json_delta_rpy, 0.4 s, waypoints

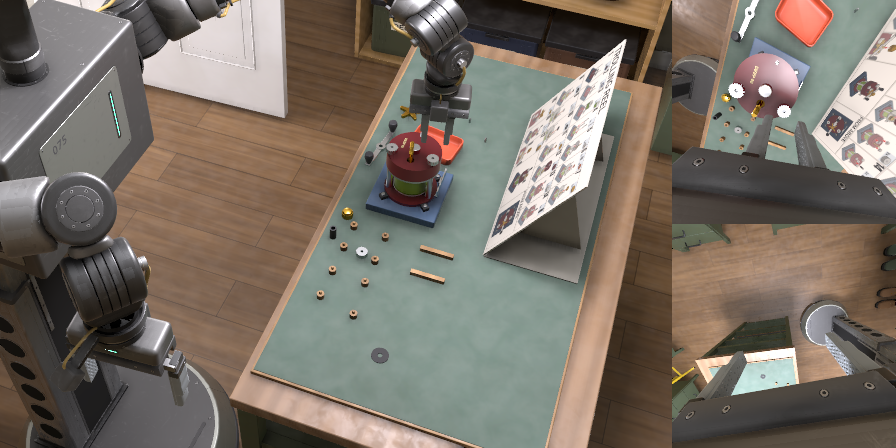R 441 -371 458, 0 0 -100, -99 -10 0, 110. L 594 440 217, 0 0 -100, 97 23 0, 32. Base. Camera 868 -813 1418, -23 61 -76, 93 37 2

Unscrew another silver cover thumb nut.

{"right": {"position": {"x": -0.3, "y": 0.0, "z": -0.1}}, "left": {"position": {"x": 0.1, "y": -1.1, "z": -58.7}, "rotation": {"roll": 0.1, "pitch": 0.1, "yaw": 0.1}}}
